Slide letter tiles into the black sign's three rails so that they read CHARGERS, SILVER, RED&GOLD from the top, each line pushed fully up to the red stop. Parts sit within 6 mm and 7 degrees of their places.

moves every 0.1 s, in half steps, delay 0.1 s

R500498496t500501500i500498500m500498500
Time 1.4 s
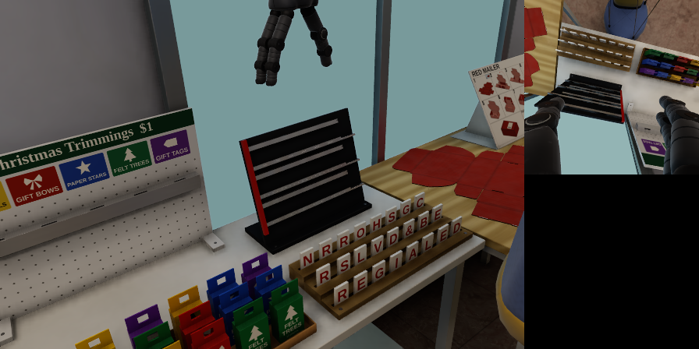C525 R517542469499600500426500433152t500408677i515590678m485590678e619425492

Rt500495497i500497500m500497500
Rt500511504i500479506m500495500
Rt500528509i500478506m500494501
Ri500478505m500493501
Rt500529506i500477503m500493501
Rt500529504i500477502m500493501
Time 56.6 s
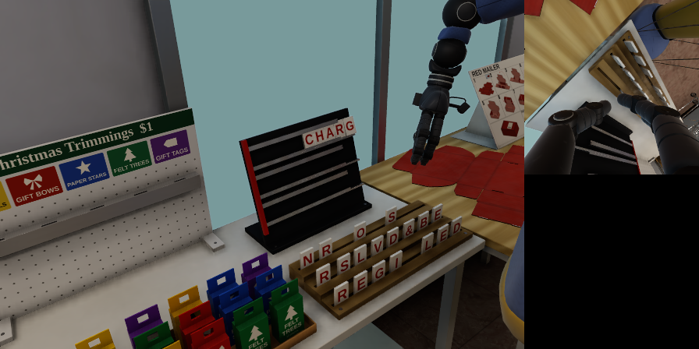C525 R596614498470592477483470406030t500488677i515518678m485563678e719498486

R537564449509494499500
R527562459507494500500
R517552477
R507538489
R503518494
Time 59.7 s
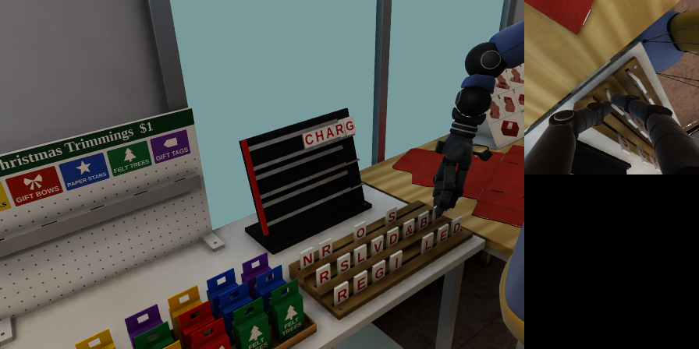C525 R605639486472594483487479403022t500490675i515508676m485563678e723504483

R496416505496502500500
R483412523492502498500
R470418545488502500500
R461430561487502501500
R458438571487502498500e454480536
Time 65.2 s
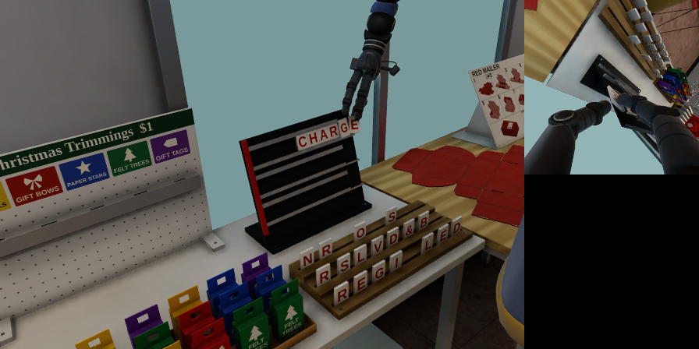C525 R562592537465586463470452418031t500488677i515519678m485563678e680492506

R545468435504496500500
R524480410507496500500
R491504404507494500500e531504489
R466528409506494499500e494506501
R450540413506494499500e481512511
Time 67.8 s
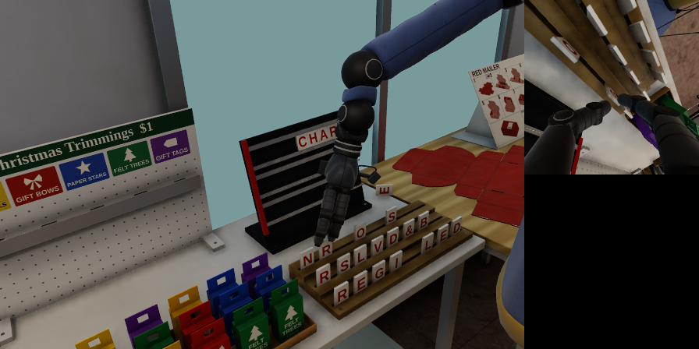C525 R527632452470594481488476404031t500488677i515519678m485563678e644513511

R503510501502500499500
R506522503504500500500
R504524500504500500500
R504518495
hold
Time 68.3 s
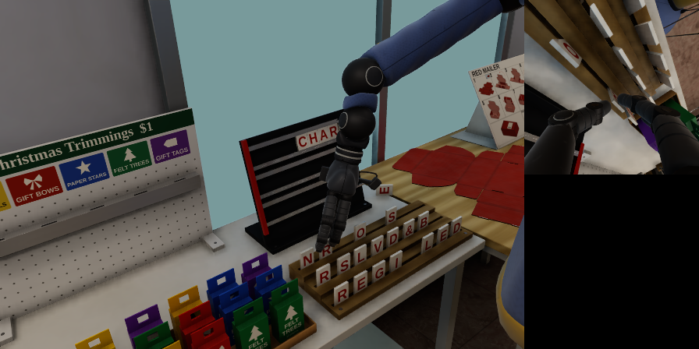C525 R528637453471594483488478403031t500488677i515519678m485563678e643515511

R502500496
hold
hold
Rt500505498i500489499
Ri500487498
hold
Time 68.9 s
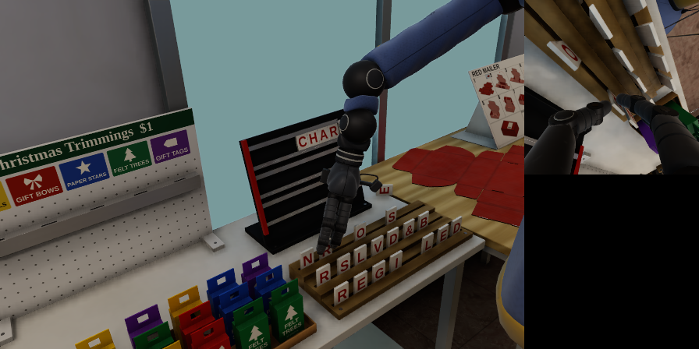C525 R528637452471594483488478403026t500490676i515514678m485563678e643516511

Rt500503498i500491497
Rt500504497i500488494
Rt500506496i500484492
Rt500507496i500483491
Rt500508496i500482490
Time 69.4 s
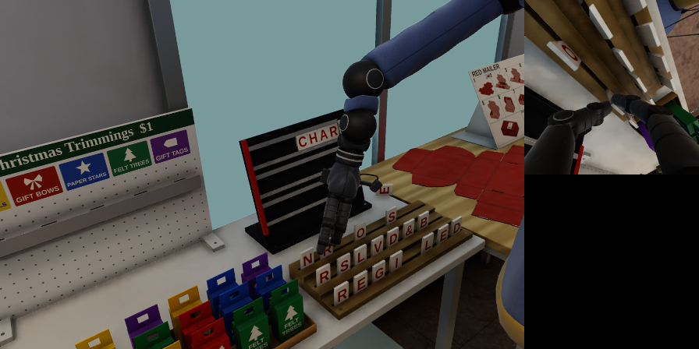C525 R528637452471594483488478403023t500490675i515508676m485563678e643516511

Rt500510497
hold
hold
hold
R501476497
R502452499
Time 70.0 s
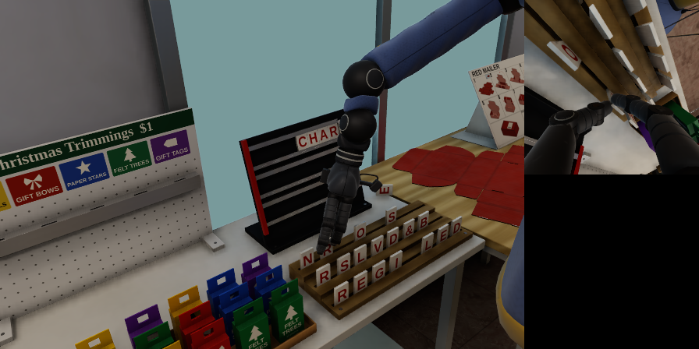C525 R528637452471594483488478403022t500491675i515508676m485563678e643516511

R505428509497500499500e523456503
R515416522e540450502
R530422545493502500500e570454497
R545442566490502499500e590464492
R550452579491502501500e590470488
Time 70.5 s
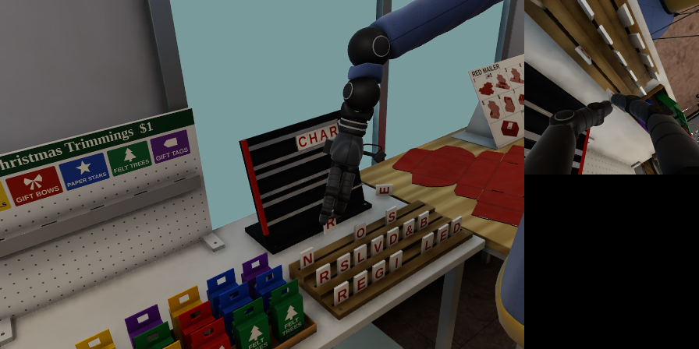C525 R532620458471594480487476404022t500491675i515508676m485563678e653505511

R551458581490502499500
R552460583490502499500
R552462583490502499500
R551460581491502501500
R554460582493502500500
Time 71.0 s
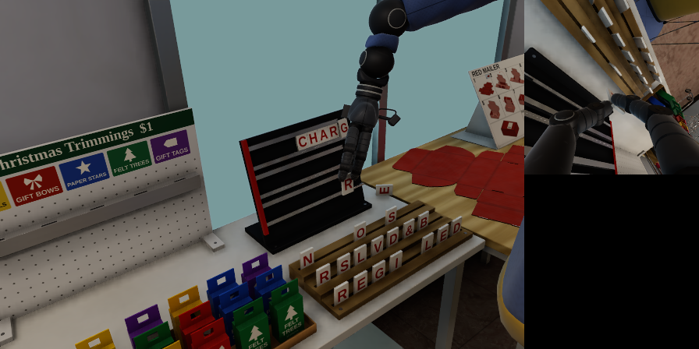C525 R547608481470591472485467407022t500491675i515508676m485563678e676499507

R553460580492500498500e540476486
R551460581492500498500
R550462582492502498500
R554462582490502499500
R554460582491502501500
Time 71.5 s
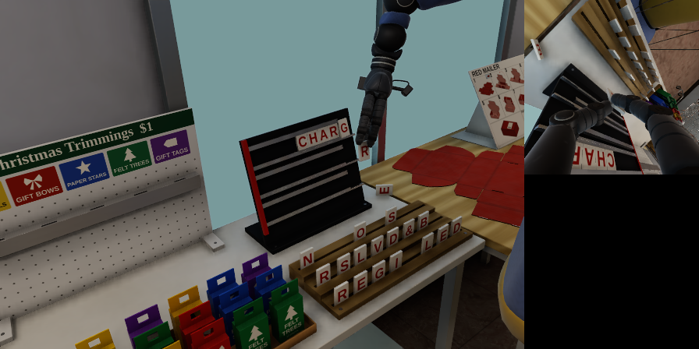C525 R562598504470589465484459410022t500491675i515508676m485563678e689494502

R552460583493502500500e507482496
R543466586492502498500
R530474591492502498500
R503492586494500497500
R480508574494500497500
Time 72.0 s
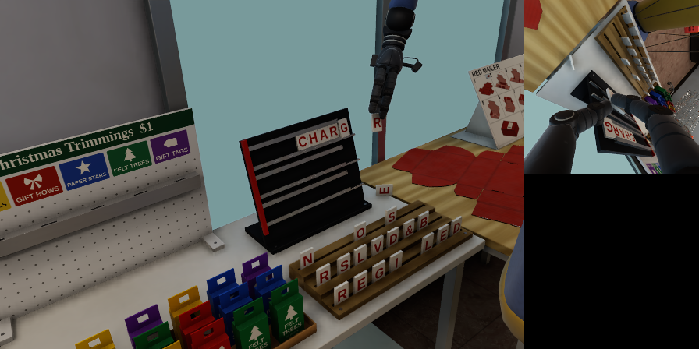C525 R575589529468585457483450415022t500491675i515508676m485563678e690491502

R470516552e423498526
R474514531e443490517
R486504512502500499500e464486509
R496498500e482488506
hold
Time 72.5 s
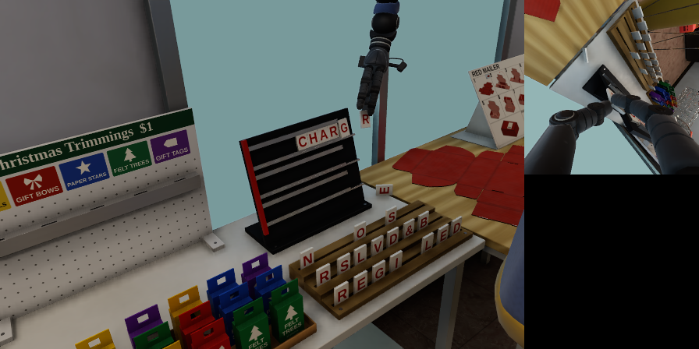C525 R570592542469583454482447417022t500491675i515508676m485563678e675488507

hold
hold
hold
hold
R491498489504506502500
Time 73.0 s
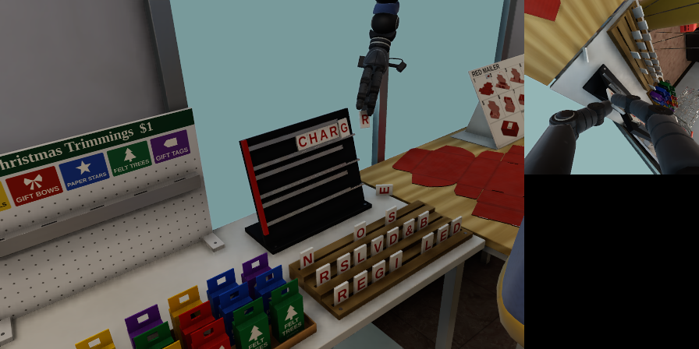C525 R569592542469583454482448417022t500491675i515508676m485563678e674488507

R481498483507510505500
R474496478506506503500
R467496475
R467498475503506501500
R472496479504512500500
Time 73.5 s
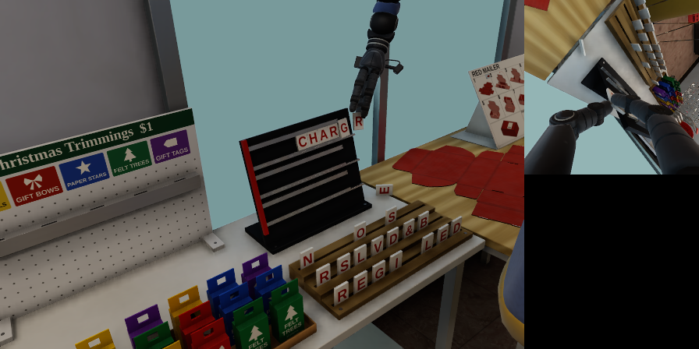C525 R564592538466584459479451416022t500491675i515508676m485563678e678489506

R481494483505514501500
R487496485505514501500
R491498489503510501500t500503498i500497499
R492500491t500505497i500495499
R492502493501502502500t500507496i500494499
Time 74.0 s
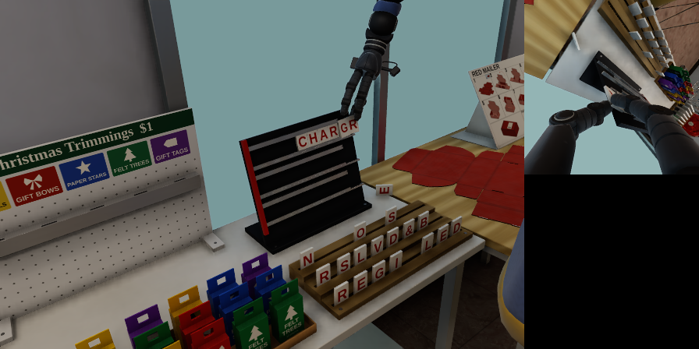C525 R560592535462586466470454417023t500490676i515508675m485563678e682491505

Rt500509496i500493499
Rt500512496i500492498
Rt500514496i500491497
hold
R493500492500500500500
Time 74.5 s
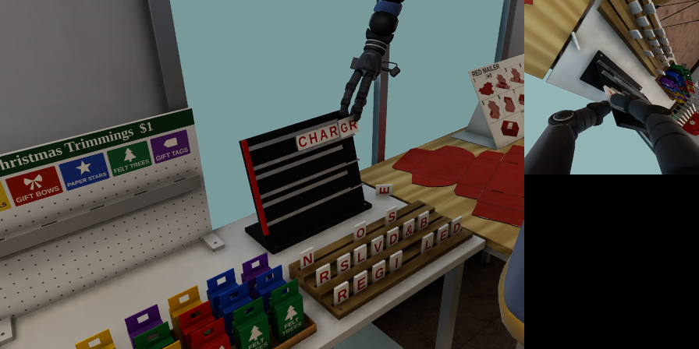C525 R559592536462586467469454417023t500490676i515507676m485563678e683491505

R494500494
R497500495
R500498496
R509498499
R516498504
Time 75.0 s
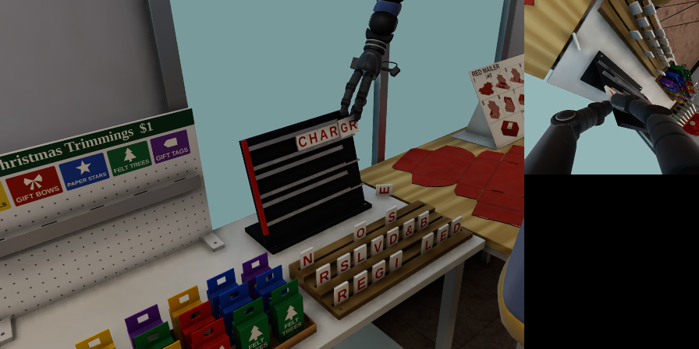C525 R560592536462586467469454417022t500491676i515509677m485563678e683491505

R526498508502506496500
R529502506506514490500e513490495
R523512491509520483500e514494496
R515522478511524480500e508504498
R511530471512526477500e497504502
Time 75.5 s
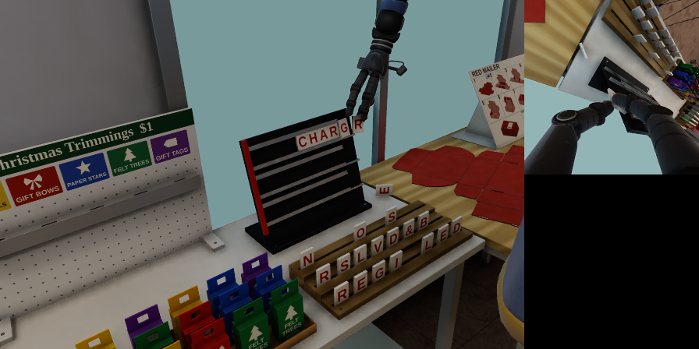C525 R565594537465590473458460418021t500492676i515510677m485563678e687490503

R504536467510524478500
R495536475508514486500
R488532484503506494500t500499499i500496498
R485518490t500499498i500494496
Rt500500496i500491494
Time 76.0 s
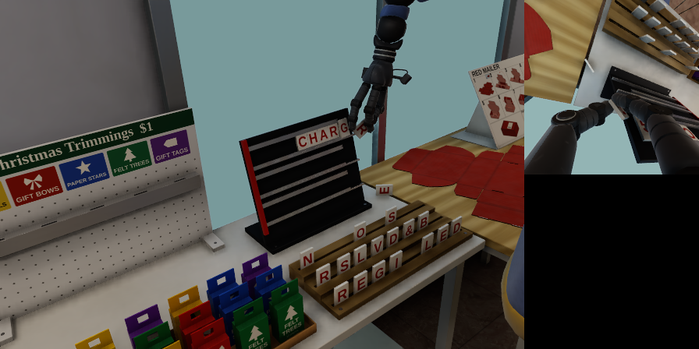C525 R569601533475596485440473425022t500492676i515509677m485563678e687491503

R495496496502500499500t500504496i500491494
R495494496t500508496i500492495
Rt500510498i500492497
hold
hold
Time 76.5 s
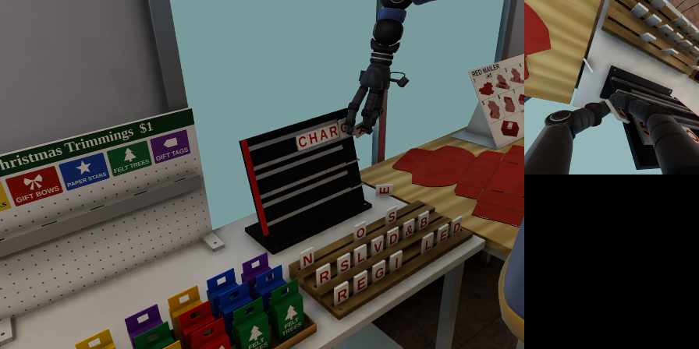C525 R568602532476596486440474425023t500489674i515506674m485563678e686491504

hold
hold
R502496499
R509496504
R518496508
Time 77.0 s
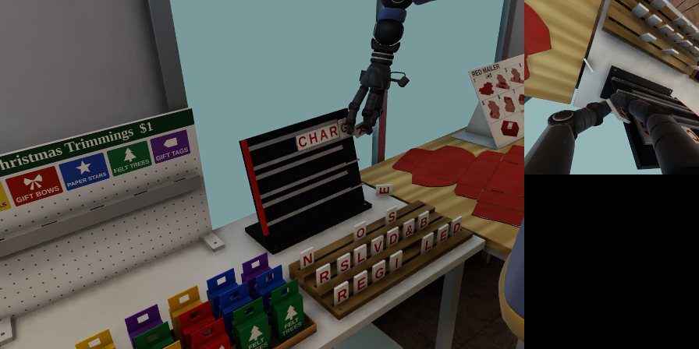C525 R568602533476596486440474425023t500490675i515507675m485563678e686491504

R521498509498496501500
R513506506491484501500
R505516504484472500500
R495522503481468499500
R493524500481468499500
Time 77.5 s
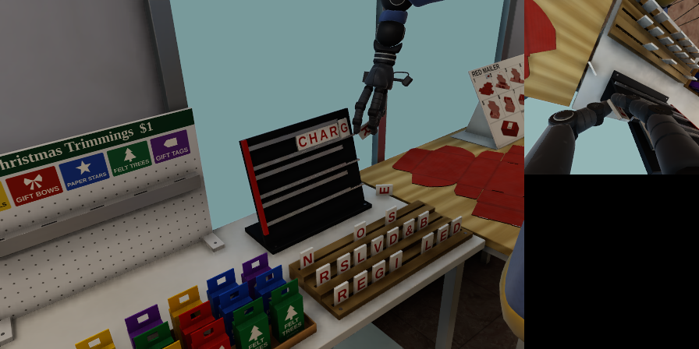C525 R572604535477595477449468420023t500490675i515508676m485563678e683492505

R494522497486472499500
R498516497490480499500e442498515
R500506496495490499500e461500509
hold
hold
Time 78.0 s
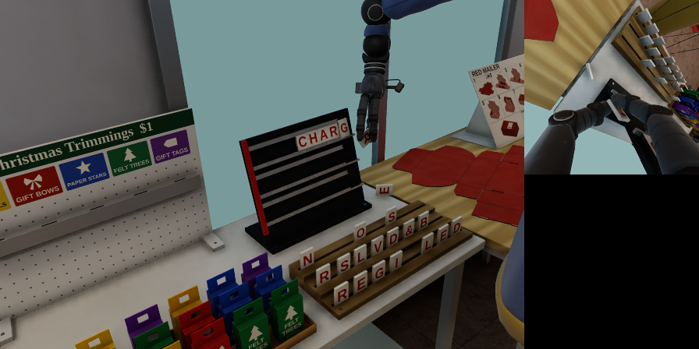C525 R571610535484591461467458416023t500490675i515508676m485563678e669492509

R501496497500500500500
R499498498
hold
hold
hold
